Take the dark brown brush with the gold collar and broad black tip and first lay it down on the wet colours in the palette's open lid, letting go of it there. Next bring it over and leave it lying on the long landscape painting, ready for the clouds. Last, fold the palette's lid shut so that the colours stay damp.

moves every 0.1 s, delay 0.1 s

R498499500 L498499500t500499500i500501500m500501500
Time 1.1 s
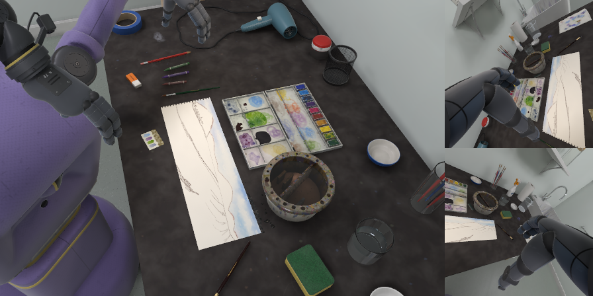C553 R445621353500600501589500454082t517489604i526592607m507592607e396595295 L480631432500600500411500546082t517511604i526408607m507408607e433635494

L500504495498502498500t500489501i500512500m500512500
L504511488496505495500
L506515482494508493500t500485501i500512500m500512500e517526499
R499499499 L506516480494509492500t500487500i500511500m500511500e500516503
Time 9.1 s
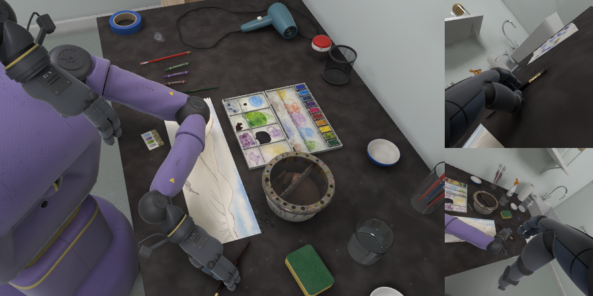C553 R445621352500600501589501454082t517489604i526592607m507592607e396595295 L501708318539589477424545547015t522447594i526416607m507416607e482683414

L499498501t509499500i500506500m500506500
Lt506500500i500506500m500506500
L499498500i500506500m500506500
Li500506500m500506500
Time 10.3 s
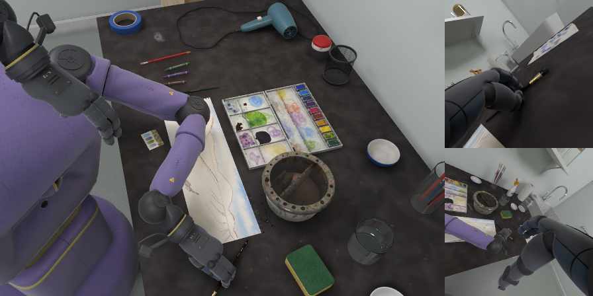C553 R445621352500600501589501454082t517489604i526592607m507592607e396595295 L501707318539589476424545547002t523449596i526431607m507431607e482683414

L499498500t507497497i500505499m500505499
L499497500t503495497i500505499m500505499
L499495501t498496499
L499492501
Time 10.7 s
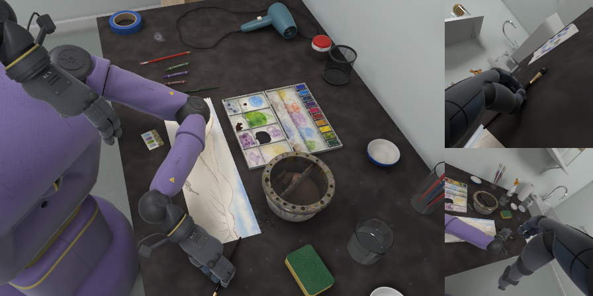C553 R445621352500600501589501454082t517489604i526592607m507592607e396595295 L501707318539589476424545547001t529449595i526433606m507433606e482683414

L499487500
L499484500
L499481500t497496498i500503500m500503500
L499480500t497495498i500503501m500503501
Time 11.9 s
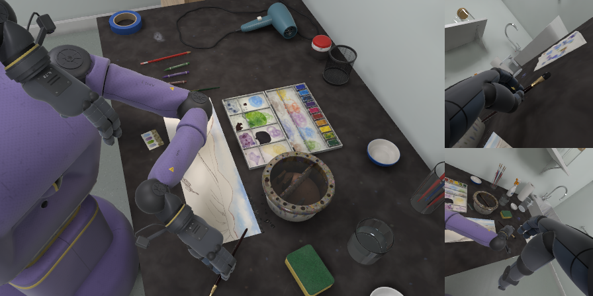C553 R445621352500600501589501454082t517489604i526592607m507592607e396595295 L501694320539589477424545546001t524449597i526432607m507432607e484676415

L505460522501496501500e505481511
L507462530501494502500e505481517
L509470538501492502500e504485523
L510481544501490502500e501491529
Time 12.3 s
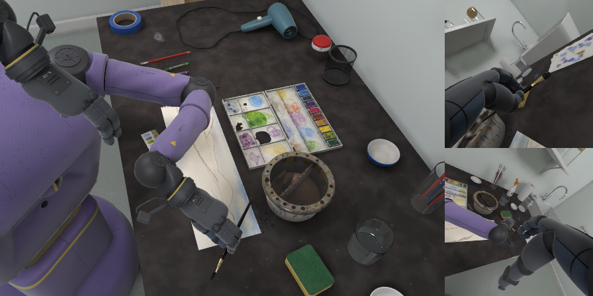C553 R445621352500600501589501454082t517489604i526592607m507592607e396595295 L504679331538590480419543541001t524449597i526432607m507432607e486668423

L511491548501488503500e499495534
L512497550501488504500
L513499550502488504500
L512499550502488503500
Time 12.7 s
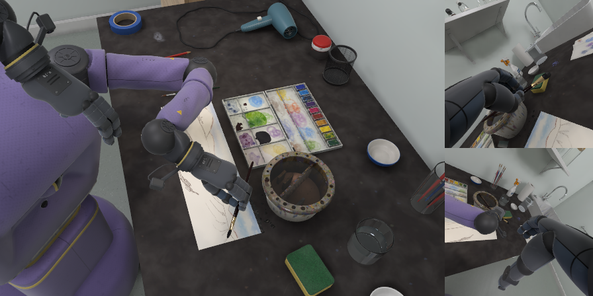C553 R445621353500600501589501454082t517489604i526592607m507592607e396595295 L509676352537592488412539527001t524449597i526432607m507432607e485667438

L512498549501488503500
L512498549501488503500e489495536
L512498549501488503500e487493536
L512498550501488502500e485494535
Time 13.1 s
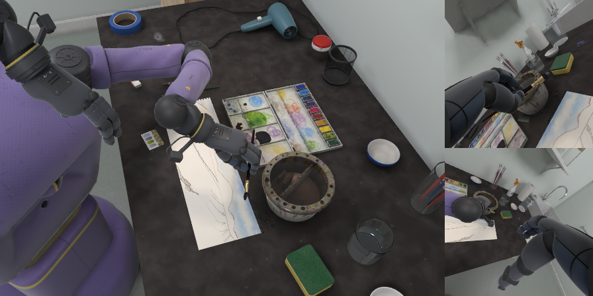C553 R445621353500600501589501454082t517489604i526592607m507592607e396595295 L515676374534594496407534511001t524449597i526432607m507432607e480665454

L512499550500488502500e483495534
L512499550500487502500
L512498549500487503500
L512499549501487503500
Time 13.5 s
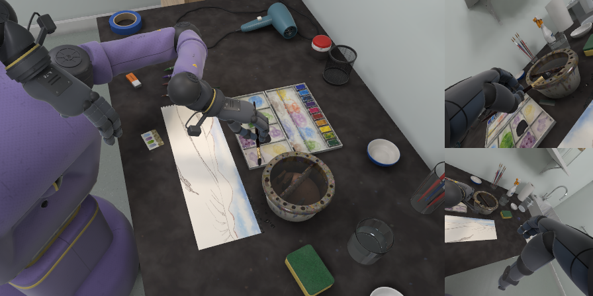C553 R445621353500600501589501454082t517489604i526592607m507592607e396595295 L520676396531595501405531494001t524449597i526432607m507432607e472662469

L512501549501488502500
L511510546500489502500
L510519542500491502500
L507525533500494501500
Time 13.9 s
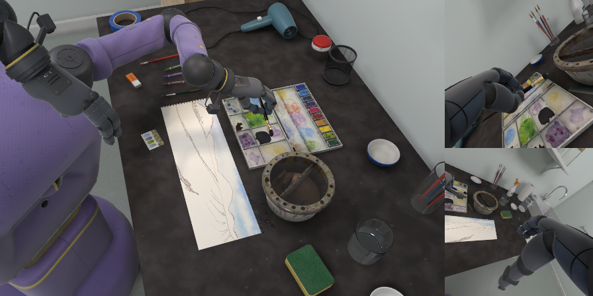C553 R445621353500600501589501454082t517489604i526592607m507592607e396595295 L525680417526596506406527477001t524449597i526432607m507432607e462660480

L505526525500497500500
L503523518500498501500
L502517512
L500509506500499500500
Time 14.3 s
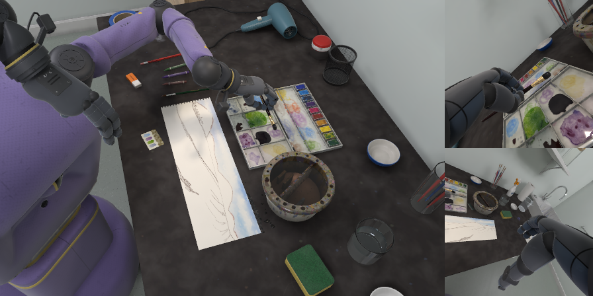C553 R445621353500600501589501454082t517489604i526592607m507592607e396595295 L528691427525597508407526473001t524449597i526432607m507432607e457659485

L499502502
hold
hold
hold
hold
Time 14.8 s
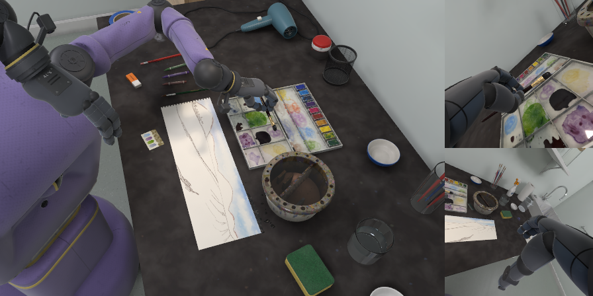C553 R445621353500600501589501454082t517489604i526592607m507592607e396595295 L528692428525597508408526472001t524449597i526432607m507432607e456659485

L499497499
L499497498
hold
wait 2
L498510500t497495496i500505499m500505499
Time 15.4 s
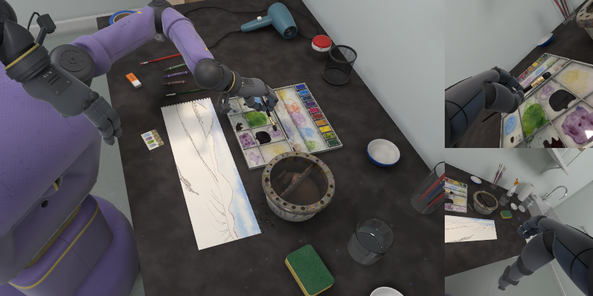C553 R445621353500600501589501454082t517489604i526592607m507592607e396595295 L528692428525597508408526472001t524449597i526432607m507432607e457659485

L497520501t497493494i500507499m500507499
L498522501t497492493
L498516501t499490492
L498512500i500507499m500507499
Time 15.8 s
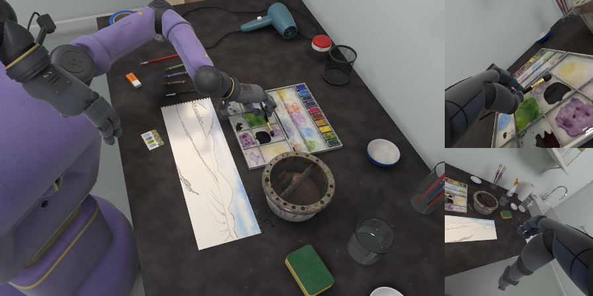C553 R445621353500600501589501454082t517489604i526592607m507592607e396595295 L528700428525597508408526472001t522449597i526433607m507433607e456660485

L498509500t499491493
hold
hold
hold
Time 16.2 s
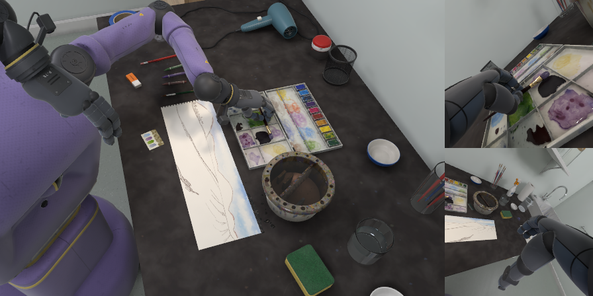C553 R445621353500600501589501454082t517489604i526592607m507592607e396595295 L528703428525596508408526472000t522448596i526432608m507432608e456661485

Lt499502502i500493500m500493500
hold
Li500493500m500493500
Li500493500m500493500
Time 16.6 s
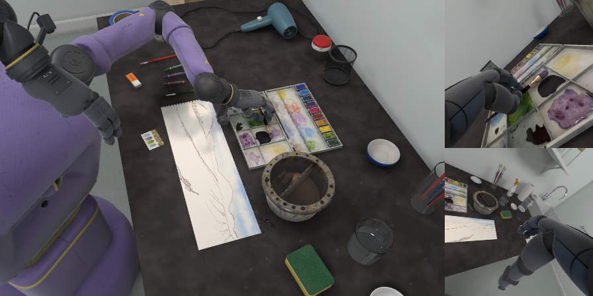C553 R445621353500600501589501454082t517489604i526592607m507592607e396595295 L528704428525597508408526472006t521449597i526427608m507427608e456661485

Li500494500m500494500
Li500496499m500496499
Li500499499m500499499
hold
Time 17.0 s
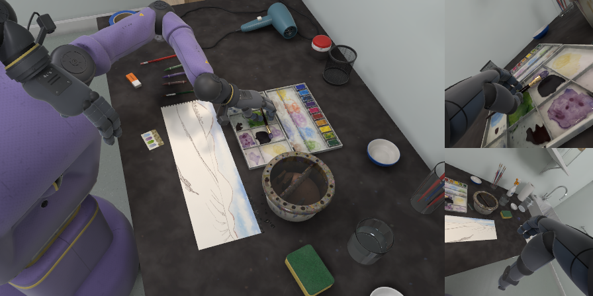C553 R445621353500600501589501454082t517489604i526592607m507592607e396595295 L528704428525597508408526472013t521450598i526422607m507422607e456661485

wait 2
L499494500t496532508i500511500m500511500
L499488500499500501500i500512500m500512500
L500483500498500505500i500512500m500512500
L502480500498500509500i500508500m500508500
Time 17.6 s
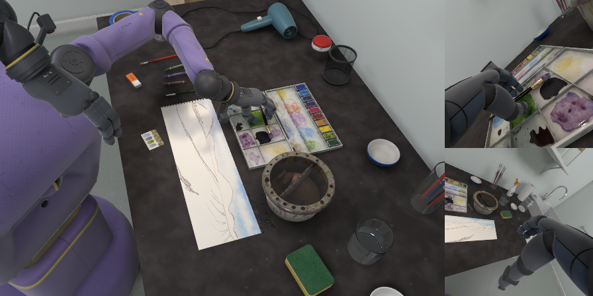C553 R445621353500600501589501454082t517489604i526592607m507592607e396595295 L528700428522597506407523472029t517477605i526432607m507432607e456660485

L507477501497500511500
L511477502497500512500
L510485503497500511500
L507494502497500509500
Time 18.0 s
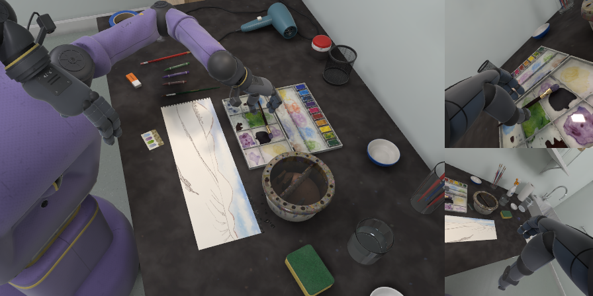C553 R445621353500600501589501454082t517489604i526592607m507592607e396595295 L531692429505600502404505471029t516482606i526437607m507437607e460660482

L504498501498500505500e506499495
L501498500
hold
hold
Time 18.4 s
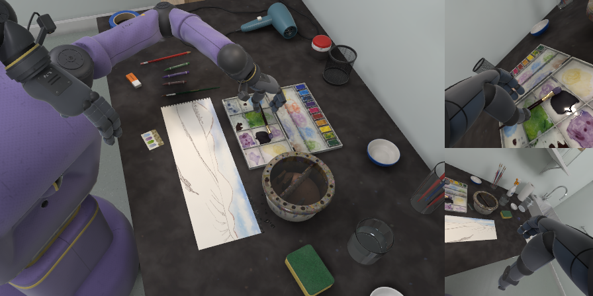C553 R445621353500600501589501454082t517489604i526592607m507592607e396595295 L532692430500600500404500471029t516482606i526437607m507437607e461659481

L499508501500503500500
L499517501500505500500
L499517501500505500500
L499513501500504500500
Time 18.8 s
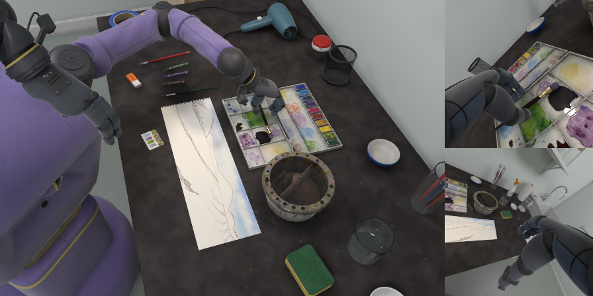C553 R445621353500600501589501454082t517489604i526592607m507592607e396595295 L533698430500600500403500477029t516482606i526437607m507437607e459660482

L499510501
L499508500
hold
hold
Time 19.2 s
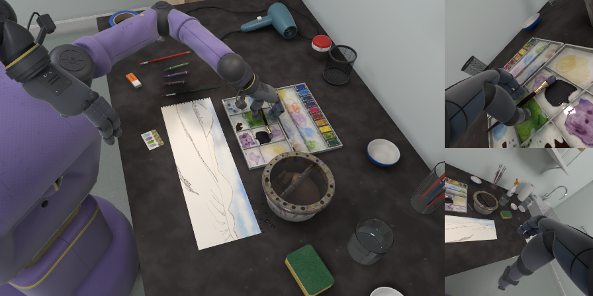C553 R445621353500600501589501454082t517489604i526592607m507592607e396595295 L533702430500600500402500478029t516482606i526437607m507437607e459660483

L498498499
hold
Lt500495500i500506500m500506500
L499498500
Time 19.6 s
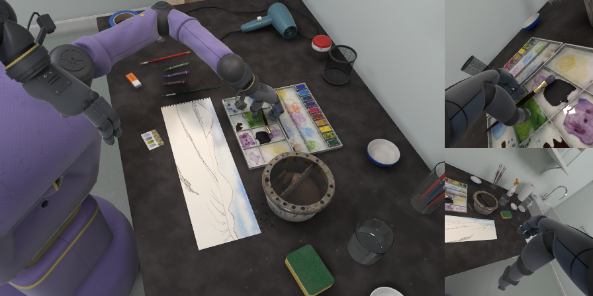C553 R445621353500600501589501454082t517489604i526592607m507592607e396595295 L533702430500600500402500478028t516481606i526438607m507438607e459660483

Li500506500m500506500
Lt500496500i500506500m500506500
Lt500496500i500506500m500506500
Li500506500m500506500
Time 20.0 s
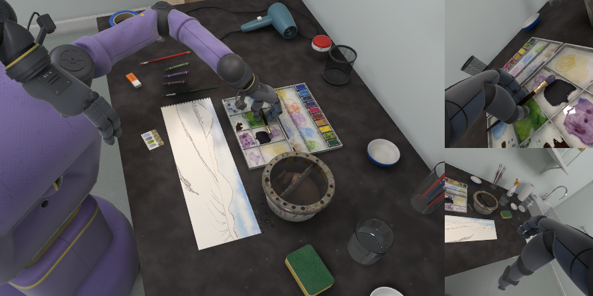C553 R445621353500600501589501454082t517489604i526592607m507592607e396595295 L533702430500600500402500478014t517476606i526446607m507446607e459660483

Lt500496500i500506500m500506500
Lt500495500i500506500m500506500
Lt500495500i500506500m500506500
Lt500498499i500502499m500501499
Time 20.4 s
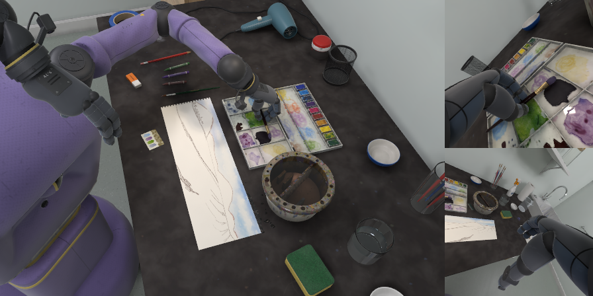C553 R445621353500600501589501454082t517489604i526592607m507592607e396595295 L533702430500600500402500478006t517473606i526452608m507452608e459660483

Lt501494498i500503497m500502498
Lt501490497i500505497m500503498
Lt501489497i500507497
Lm500504499
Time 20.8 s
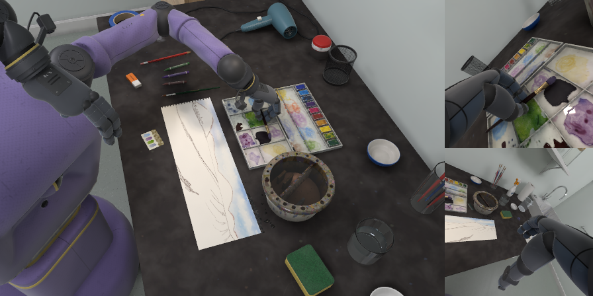C553 R445621353500600501589501454082t517489604i526592607m507592607e396595295 L533702430500600500402500478005t517472606i526452607m507452607e459660483

Li500508497
hold
Lm500504498
L499497499
L497491498
L494484495
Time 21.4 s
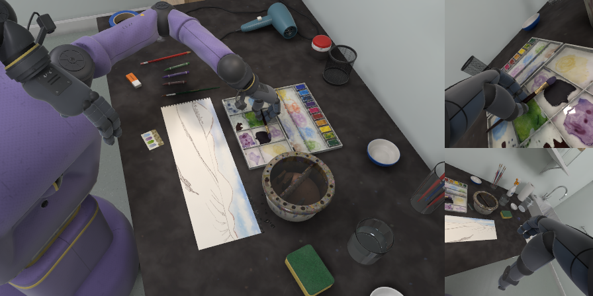C553 R445621353500600501589501454082t517489604i526592607m507592607e396595295 L532701430500600500402500478004t517472606i526452607m507452607e459660483

L490476491
L486474486
L478479478500499500500
L470487471500498500500
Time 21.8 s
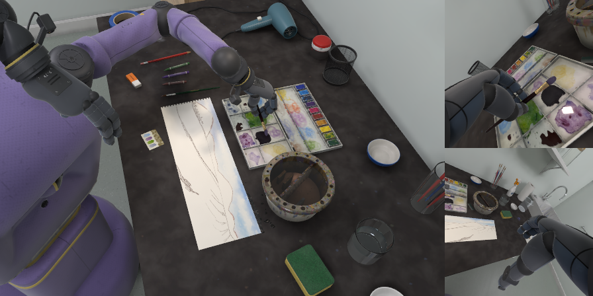C553 R445621353500600501589501454082t517489604i526592607m507592607e396595295 L526692424500600500402500478004t517472606i526452607m507452607e460659481

L465493465500498500500
L463497464500498500500
L462498463500498500500e520507478
L462497463500497500500e523507472
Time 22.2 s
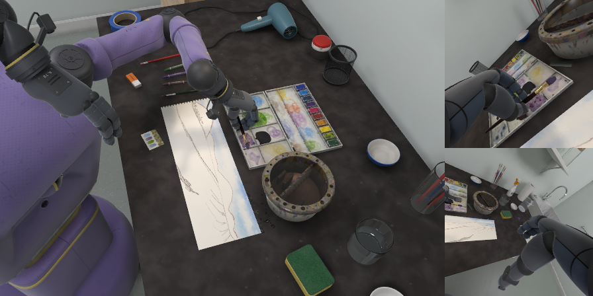C553 R445621353500600501589501454082t517489604i526592607m507592607e396595295 L511691408501600500403500475004t517472606i526452607m507452607e467662475

L463498463500497501500e525508467
L464501464500498501500e524502466
L468508469e520496469
L473516476501499500500e515494475
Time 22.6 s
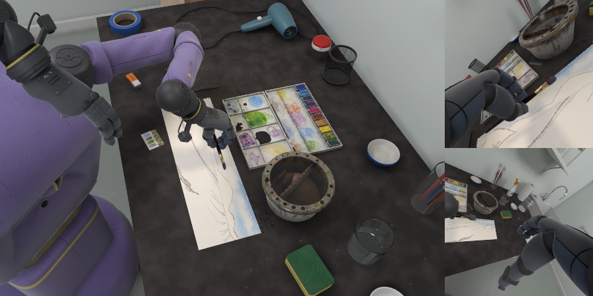C553 R445621352500600501589501454082t517489604i526592607m507592607e396595295 L497692393501600500404500472004t517472606i526452607m507452607e477663462

L481522483e510497482
L489521489e506499490
L494517495499500501500e502501496
L497511498e500500499
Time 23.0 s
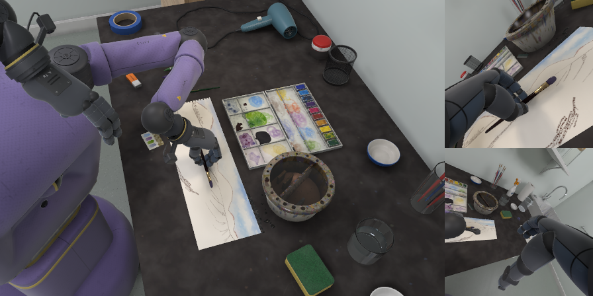C553 R445621353500600501589501454082t517489604i526592607m507592607e396595295 L492701388500600500404500471004t517472606i526452607m507452607e479662456

hold
L499500500
hold
hold
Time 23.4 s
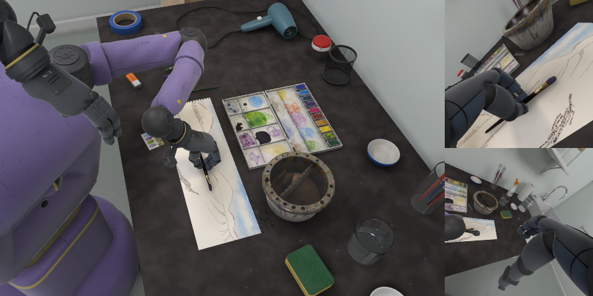C553 R445621353500600501589501454082t517489604i526592607m507592607e396595295 L492703388500600500404500471004t517472606i526452607m507452607e479662457

Lt500492498i500505498m500503499
Lt500497499i500502499m500501499
Lt500501500i500499500m500499500
Lt500503500i500497500m500497500
Lt500505500i500495500m500495500
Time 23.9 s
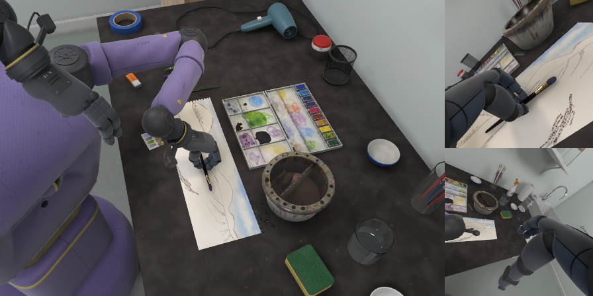C553 R445621353500600501589501454082t517489604i526592607m507592607e396595295 L492703388500600500404500471008t517474606i526451607m507451607e479662457

Lt500510499i500487499m500487499
Lt500506500i500490500m500490500
Lt500503500
Li500498500m500498500
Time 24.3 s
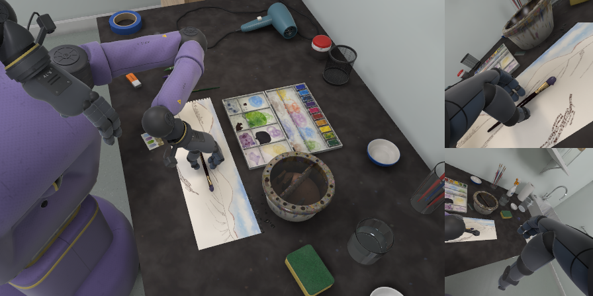C553 R445621353500600501589501454082t517489604i526592607m507592607e396595295 L492703388500600500404500471025t516481606i526440607m507440607e479662457

hold
L499497499
L499490499e502492498
L499482501e501483500
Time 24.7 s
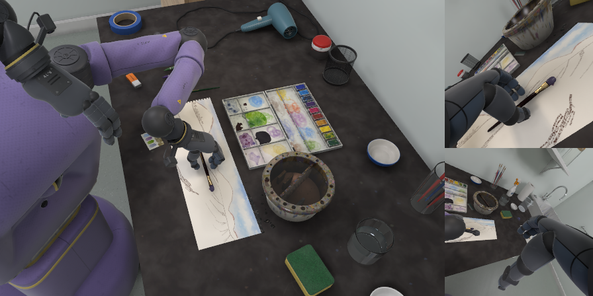C553 R445621353500600501589501454082t517489604i526592607m507592607e396595295 L492701388500600500404500471025t517480606i526439607m507439607e479660456

L503476509501500499500e496478509
L508476519e489481520
L515484531500500499500e480491533
L521493541500500498500
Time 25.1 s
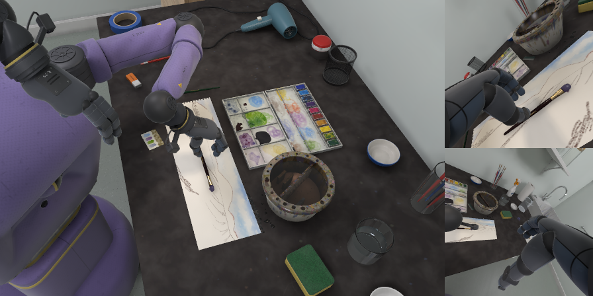C553 R445621353500600501589501454082t517489604i526592607m507592607e396595295 L495693396501600500404501471025t517480606i526439607m507439607e475653465

L524496547501500497500
L523497547501500497500
L520498543
L518499537501500498500
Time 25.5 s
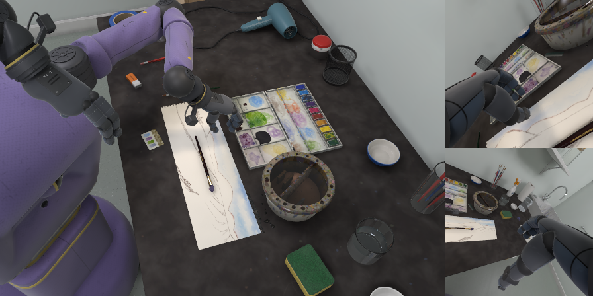C553 R445621353500600501589501454082t517489604i526592607m507592607e396595295 L505693416504600501404504471025t517480606i526439607m507439607e460655482

L515500529
L510501521
L504500511
L501499503
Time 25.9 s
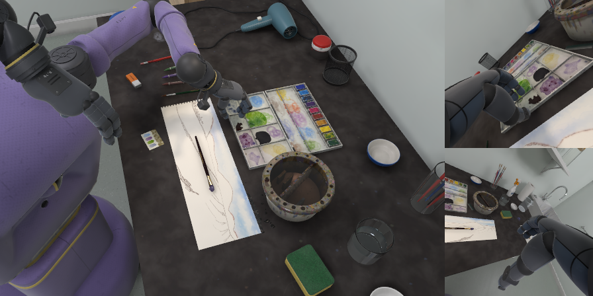C553 R445621353500600501589501454082t517489604i526592607m507592607e396595295 L510694426505600502404505471025t517480606i526439607m507439607e453655487

hold
hold
L497508501
L497516501
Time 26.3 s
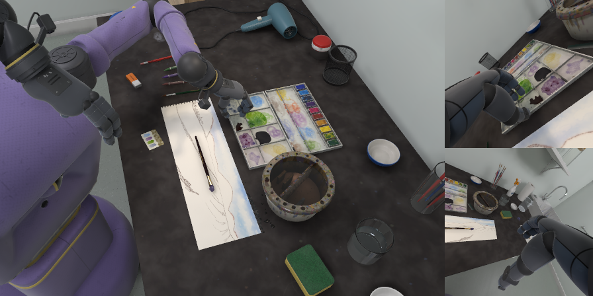C553 R445621353500600501589501454082t517489604i526592607m507592607e396595295 L510695426505600502404505471025t517480606i526439607m507439607e452656488

L497516501
L498511501
L498509500
L499507500
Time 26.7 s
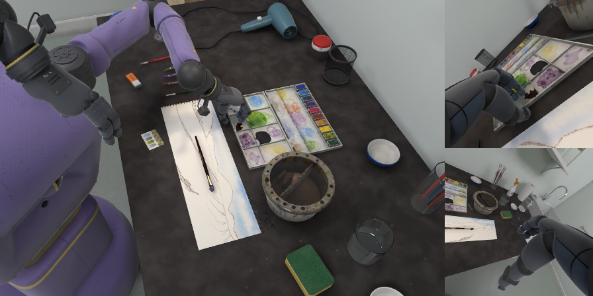C553 R445621353500600501589501454082t517489604i526592607m507592607e396595295 L510701426505600502404505471025t517480606i526439607m507439607e452656488

L499504499
hold
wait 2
L499500500
L499501500
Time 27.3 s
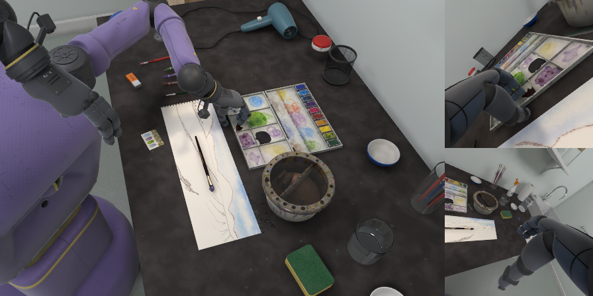C553 R445621353500600501589501454082t517489604i526592607m507592607e396595295 L510703426505600502404505471025t517480606i526439607m507439607e452657488

hold
hold
L498499500t500494500i500505500m500505500
L498498500
hold
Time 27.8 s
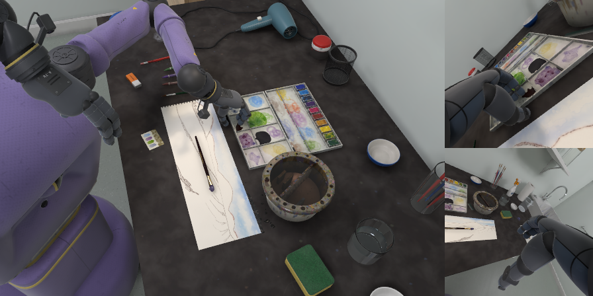C553 R445621353500600501589501454082t517489604i526592607m507592607e396595295 L510703426505600502404506471021t517478606i526441606m507441606e452657488

Lt500495500i500505500m500505500
L499498499t500496500i500505500m500505500
Lt500496500
Lt500495500i500505500m500505500
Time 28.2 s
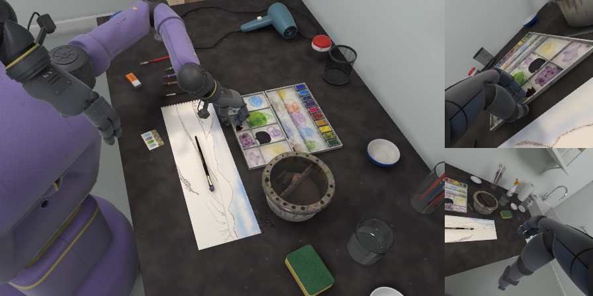C553 R445621353500600501589501454082t517489604i526592607m507592607e396595295 L510703426505600502404505471010t517473606i526447606m507447606e452657488

Lt500495500i500505500m500505500
Lt500500499i500505500m500505500
Lt500501499i500505500m500505500
Lt500496499i500501500m500499500
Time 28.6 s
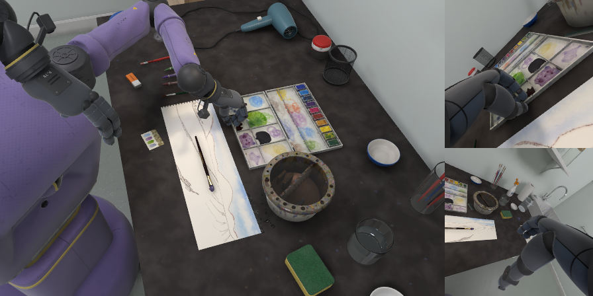C553 R445621353500600501589501454082t517489604i526592607m507592607e396595295 L510703426505600502404505471002t517471606i526453606m507453606e452657488

Lt501491498i500502498m500500499
Lt501488497i500503497m500501498
Lt501489497i500505497
hold
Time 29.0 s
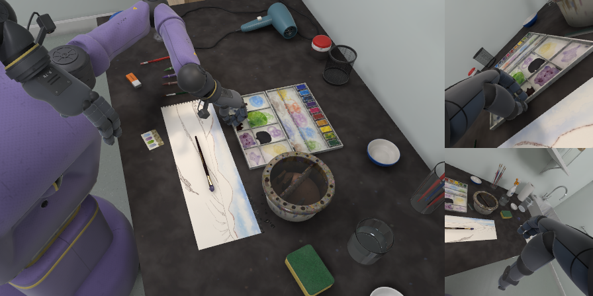C553 R445621353500600501589501454082t517489604i526592607m507592607e396595295 L510703426505600502404505471000t517468605i526453606m507453606e452657488

hold
L499496500499500502500
L500492500498500504500
L502487501498500507500
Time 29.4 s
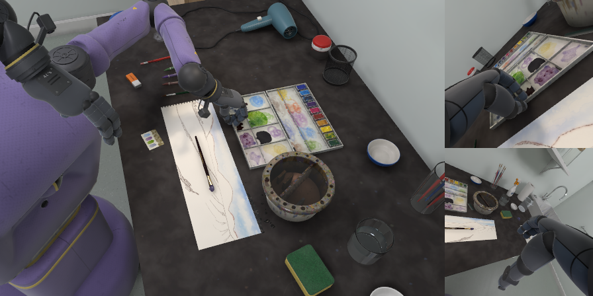C553 R445621353500600501589501454082t517489604i526592607m507592607e396595295 L510702426502600500404502471000t517467605i526453606m507453606e452656488

L503484501498500510500
L504480502497500512500
L506478502496500514500
L509476503495500516500
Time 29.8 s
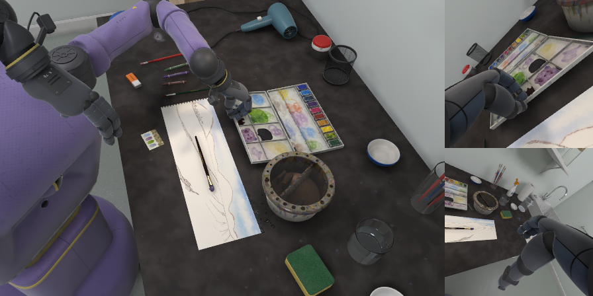C553 R445621353500600501589501454082t517489604i526592607m507592607e396595295 L512694427484599496406484471000t517467605i526453606m507453606e455655486

L511475503495500517500
L513475504495500518500
L515477504495500518500
L517479505495500518500
